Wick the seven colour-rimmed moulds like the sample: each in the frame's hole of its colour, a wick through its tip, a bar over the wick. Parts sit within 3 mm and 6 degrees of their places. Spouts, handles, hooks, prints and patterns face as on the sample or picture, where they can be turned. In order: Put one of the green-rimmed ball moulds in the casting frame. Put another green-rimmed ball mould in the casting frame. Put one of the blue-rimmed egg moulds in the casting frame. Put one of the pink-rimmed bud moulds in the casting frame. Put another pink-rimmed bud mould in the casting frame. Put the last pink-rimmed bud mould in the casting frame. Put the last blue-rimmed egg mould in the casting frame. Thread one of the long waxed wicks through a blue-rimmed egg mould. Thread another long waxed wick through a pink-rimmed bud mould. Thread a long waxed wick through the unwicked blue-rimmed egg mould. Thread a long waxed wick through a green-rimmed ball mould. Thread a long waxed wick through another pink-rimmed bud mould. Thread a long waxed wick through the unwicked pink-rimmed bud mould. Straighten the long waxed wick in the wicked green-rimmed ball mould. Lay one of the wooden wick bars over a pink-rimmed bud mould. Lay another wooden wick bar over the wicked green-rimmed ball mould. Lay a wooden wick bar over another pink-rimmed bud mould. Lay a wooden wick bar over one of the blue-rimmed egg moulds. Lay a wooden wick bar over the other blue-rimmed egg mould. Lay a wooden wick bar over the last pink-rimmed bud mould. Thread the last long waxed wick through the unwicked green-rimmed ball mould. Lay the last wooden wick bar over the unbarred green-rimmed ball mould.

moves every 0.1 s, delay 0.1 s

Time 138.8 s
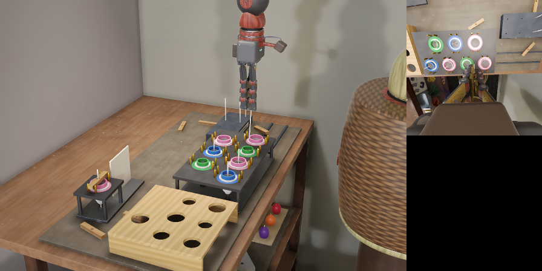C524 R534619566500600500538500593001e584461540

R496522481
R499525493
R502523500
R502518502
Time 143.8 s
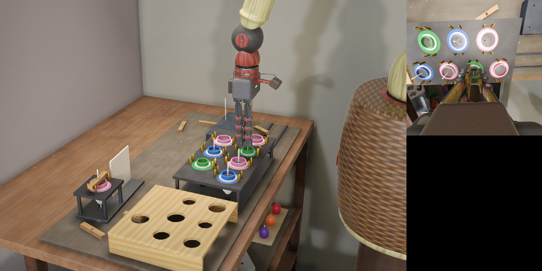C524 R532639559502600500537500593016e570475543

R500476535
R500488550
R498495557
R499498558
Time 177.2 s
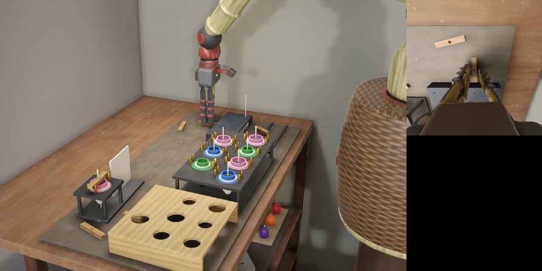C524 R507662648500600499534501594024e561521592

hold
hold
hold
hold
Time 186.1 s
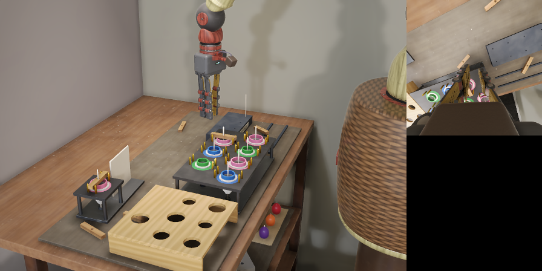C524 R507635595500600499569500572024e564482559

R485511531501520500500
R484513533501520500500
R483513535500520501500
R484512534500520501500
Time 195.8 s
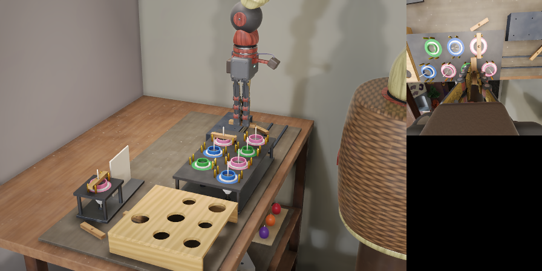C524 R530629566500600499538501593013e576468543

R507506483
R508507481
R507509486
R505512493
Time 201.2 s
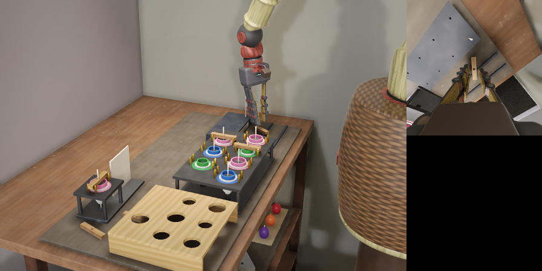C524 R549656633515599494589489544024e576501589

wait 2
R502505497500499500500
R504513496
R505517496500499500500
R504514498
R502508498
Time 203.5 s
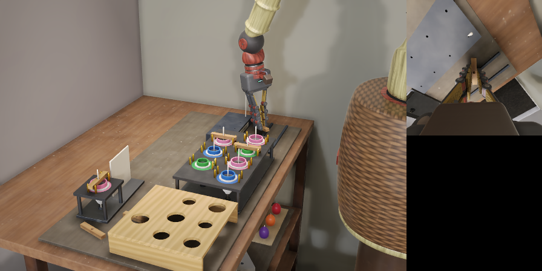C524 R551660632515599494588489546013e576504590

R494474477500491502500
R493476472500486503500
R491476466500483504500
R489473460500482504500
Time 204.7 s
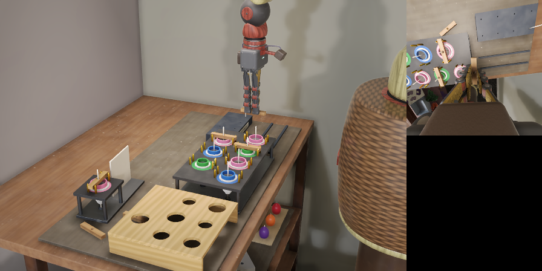C524 R539629589502600500544499590013e580470557

R497498486499494502500
R498503491
R499503496500500500500
hold
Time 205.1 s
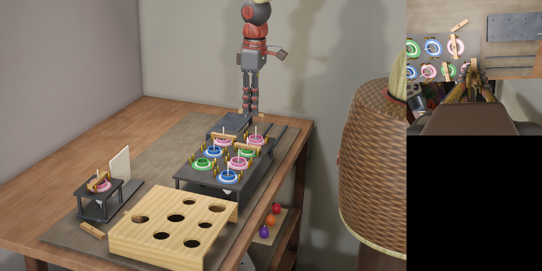C524 R538629584500600500538500593013e581468553

hold
R501498499
hold
hold
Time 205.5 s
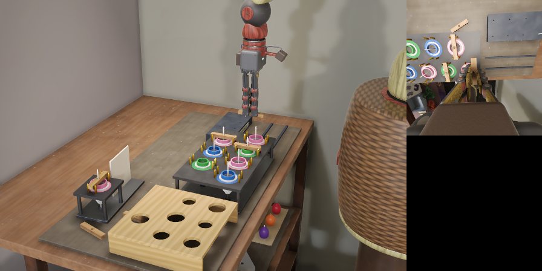C524 R538629584500600500538500593013e581468553

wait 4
R502499500
hold
hold
R501498500
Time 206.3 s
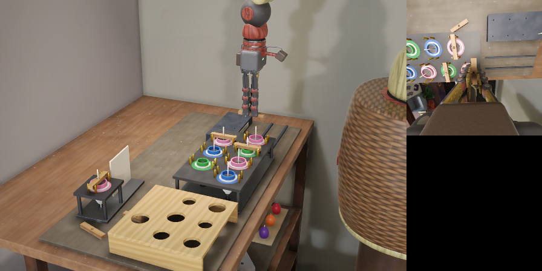C524 R538629584500600500538500593013e580469553

hold
R501498499
R503501495
R505503489
R508506484
R509507482500499500500
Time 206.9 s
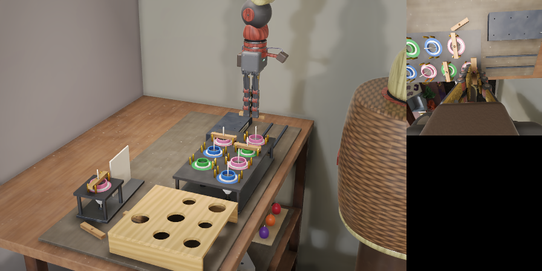C524 R538630582500600500538500593013e580469552

R507510487
R503511494
R501513498
R502514499
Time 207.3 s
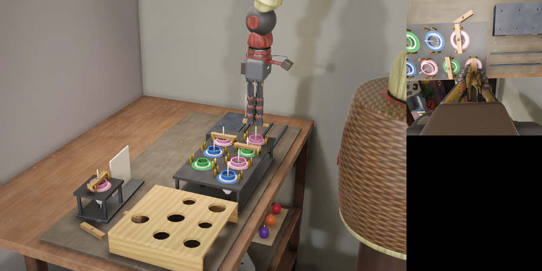C524 R541634577500600500537500593013e579470552

R502514499
R503514498
R502513498
R502510499
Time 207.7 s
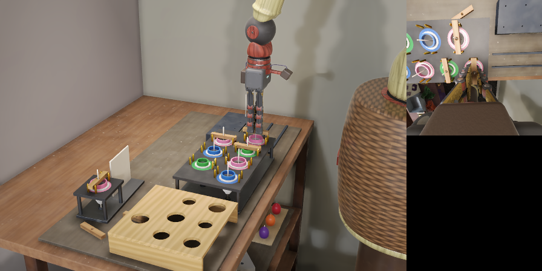C524 R541641577500600500537500593013e576475554

R501506500
R501501500
hold
hold
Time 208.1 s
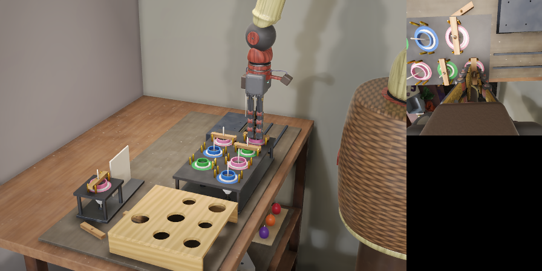C524 R541644577500600500537500593013e574477555

R501499500500500500511
hold
hold
hold
hold
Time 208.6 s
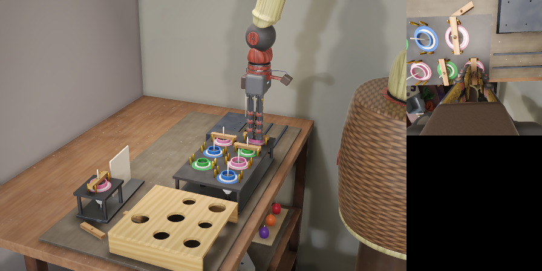C524 R541644577500600500537500593022e574477555

hold
R501495499
R501487499
R497477500
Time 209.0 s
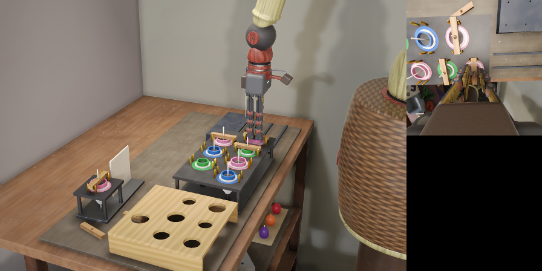C524 R541643577500600500537500593024e574477555

R491468502500501500500
R487469503500505499500
R486480503501512498500
R484492503501518498500
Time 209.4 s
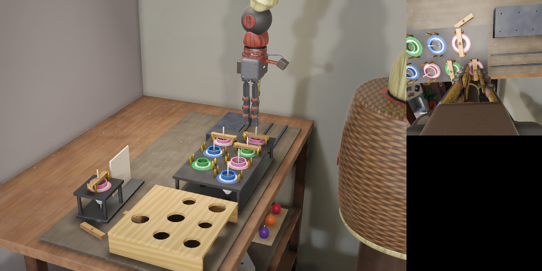C524 R538632577501600500541500591024e578470551

R480497504502520498500
R476498505502520497500
R476498505502520497500
R475498505502520498500
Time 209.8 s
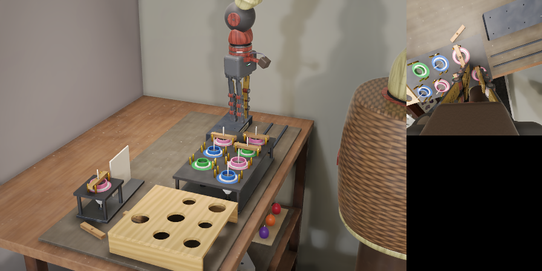C524 R528631579505600502565495576024e574471550

R476498504502521498500
R476498504502520498500
R477499504502520498500
R480500504502520498500
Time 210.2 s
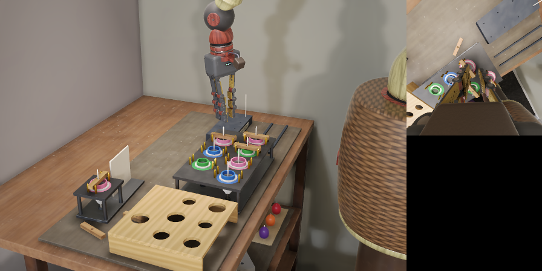C524 R518631581509600503583491554024e567475550

R482501504501520498500
R478504505501520498500
R470512506502519498500
R467522506502519498500
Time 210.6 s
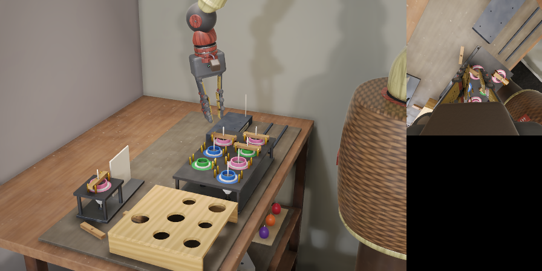C524 R509633582513599502595487528024e561481551

R471534505502518498500
R480541504501515499500
R489542502501509500500
R497535501501504501500
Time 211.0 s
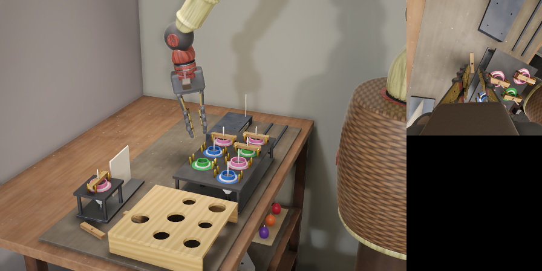C524 R497647584517598500598483505024e549496555

R501525500
R502513500
R501505500
hold
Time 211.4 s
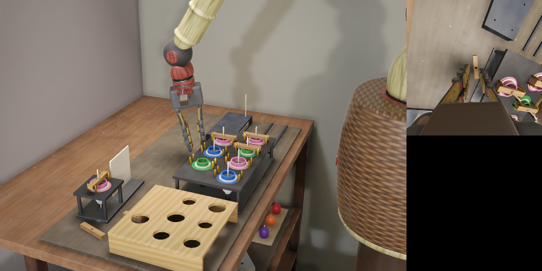C524 R497657584517599500599483503024e545505557

hold
hold
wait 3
R504502501500499500500
R506506501500498500500
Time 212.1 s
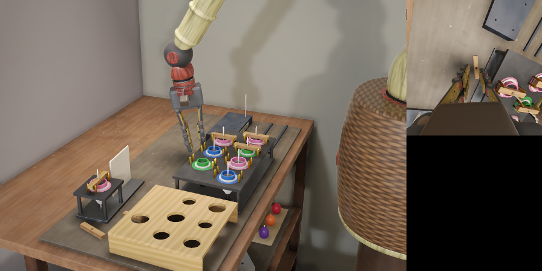C524 R497657584516599501599484504024e545505557

R508511501500497500500
R507513501
R505512501500499500500
R503508500
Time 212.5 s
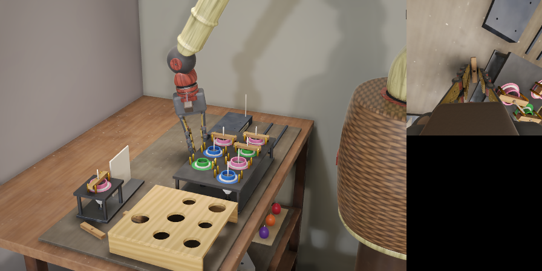C524 R499662585517599501598483507024e545508557

R502503500
hold
hold
hold
R501499500500500500485
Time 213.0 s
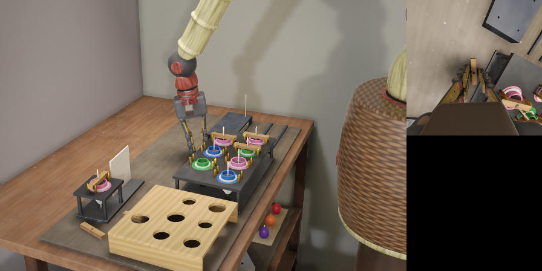C524 R500664585517599501598483507024e544509558

hold
hold
hold
hold
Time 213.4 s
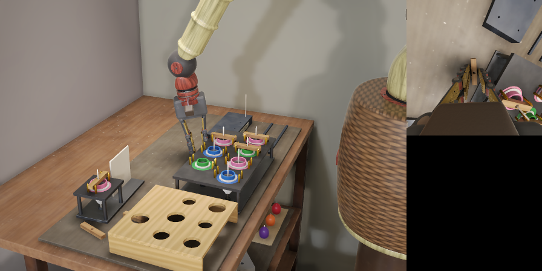C524 R500664585517599501598483507024e544510558

hold
hold
hold
hold
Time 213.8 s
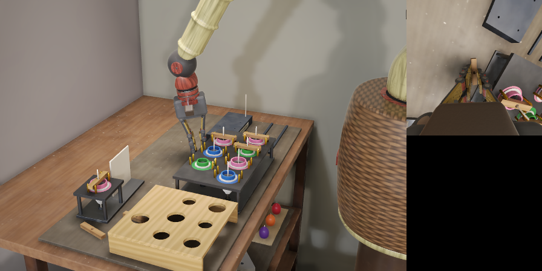C524 R500664585517599501598483507014e544510558

R501498500500500501494
R501497500
R501491500
R502482500
R501468500
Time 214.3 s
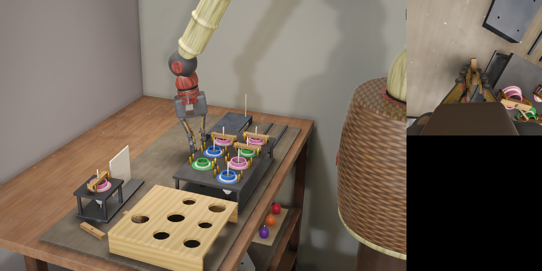C524 R500663585516599501598484507013e545509558

R502457499
R502447497
R504446494499498499500
R503458493499492500500
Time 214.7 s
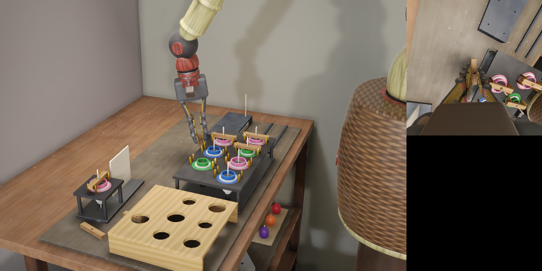C524 R500648584515599501599485507013e550496555

R504475491498485501500
R504486491498481501500
R504489491498480502500
R504490490498479503500
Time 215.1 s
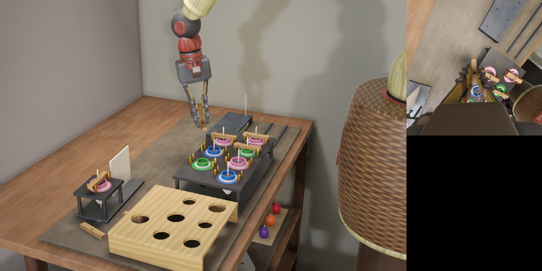C524 R501636581514599502596486524013e554487551

R506491488498479503500
R506491487498480503500
R506491487498480502500
R505492488498480502500
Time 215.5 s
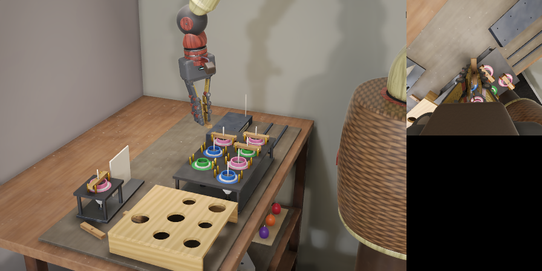C524 R503632576509600503585491551013e558481548

R504492488498480503500
R505493489497480503500
R505492490497480503500
R505494492498480502500
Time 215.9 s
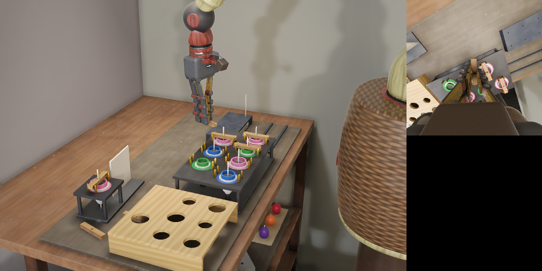C524 R504630571505600502567495574013e561477545

R505495492498480502500
R504497493498482502500
R503497494498485503500
R504500492
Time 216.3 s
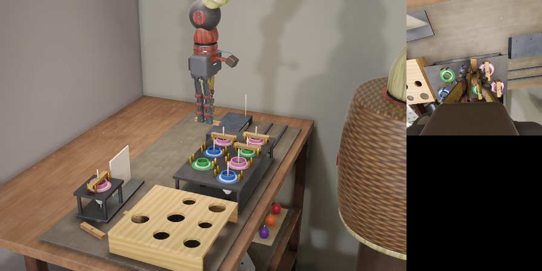C524 R505628568501600501545499589013e564475543

R505502491500497501500
R504502493
R502500497
hold
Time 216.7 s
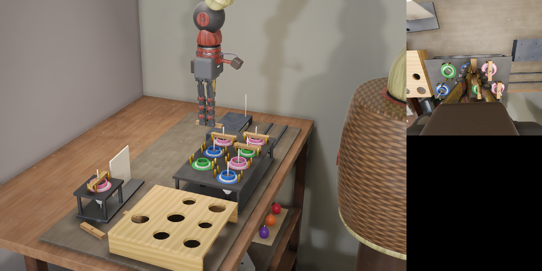C524 R507629565500600500538500593013e565474542

hold
hold
hold
R502498501
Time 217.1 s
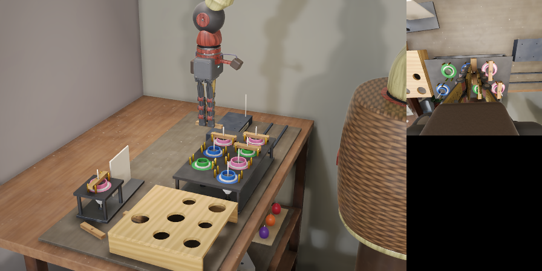C524 R506629565500600500538500593013e564474542

hold
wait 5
R504500496
R506502490
R509505484
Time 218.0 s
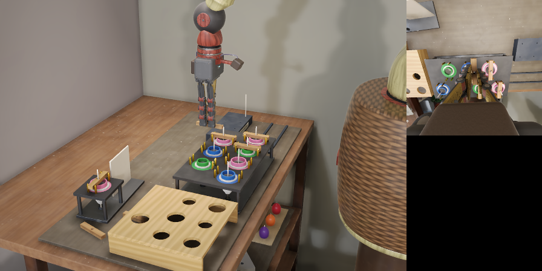C524 R507629564500600500538500593013e565474542

R509507483
R507509487
R504511494
R502513499
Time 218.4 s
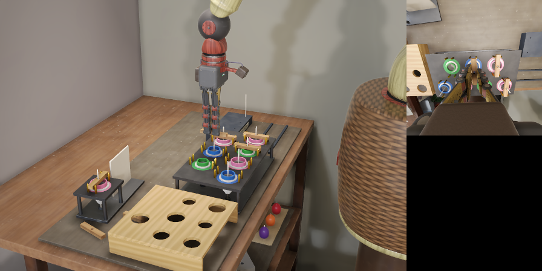C524 R510633558500600500538500593013e564474539

R501514501
R501514501
R501514500
R501512499
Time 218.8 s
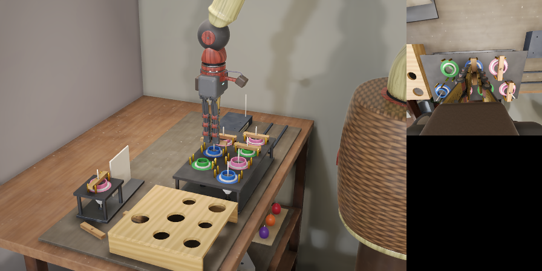C524 R510640558500600500538500593013e561479540

R501510500
hold
hold
R501499501
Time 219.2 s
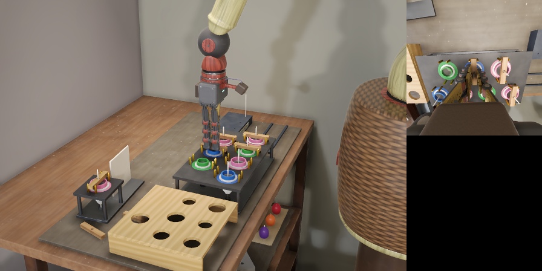C524 R510643558500600500538500593013e559482541

hold
R501499500500500500511
hold
hold
hold
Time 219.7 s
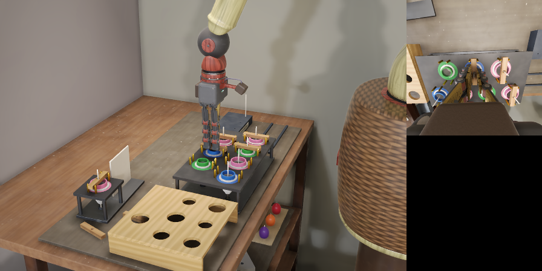C524 R510643558500600500538500593013e558482541

hold
hold
R502497501
R502491501
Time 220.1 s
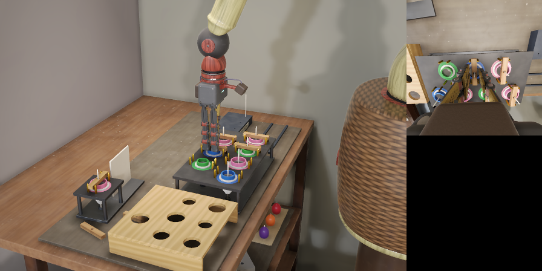C524 R510644557500600500538500593024e558482541

R501483500
R498472498
R493467493
R480473481500502500500
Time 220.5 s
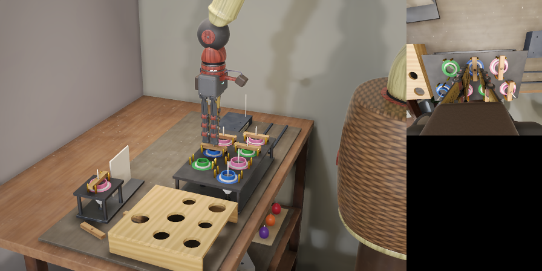C524 R509636557500600500538500593024e561478540

R470487469500503499500
R461498462501504499500
R459502461501505499500
R460502461501505499500
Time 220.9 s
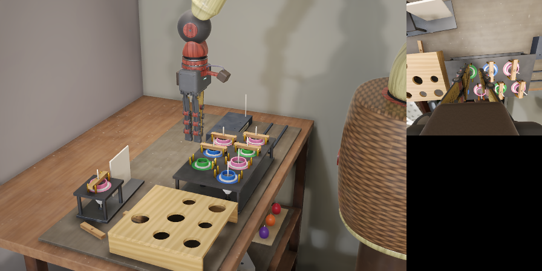C524 R496632544501600501542498591024e558477532

R462501462501505500500
R463501462501505500500
R462502462501505500500
R461502462501504500500
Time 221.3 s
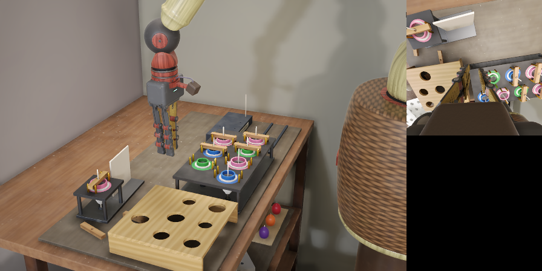C524 R480633528503600504548495587024e549483523

R461502462500504500500
R461502462500505500500
R462502462500505500500
R462502462501504501500
